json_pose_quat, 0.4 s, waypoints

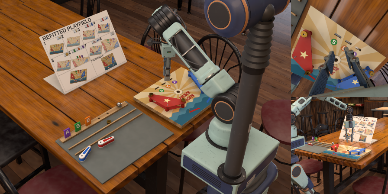R 536 -261 115, 0 0 -100, 75 -67 1, 33. Base. Camera -446 907 1154, 55 -57 -61, -72 -69 0
{"arm": {"position": [0.536, -0.261, 0.115], "rotation": [0.003, 0.913, 0.409, 0.001], "gripper": 0.033}, "base": [0.000, 0.000, 0.000]}

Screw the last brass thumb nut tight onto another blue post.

{"arm": {"position": [0.546, -0.156, 0.116], "rotation": [-0.002, 0.725, 0.689, -0.001]}}
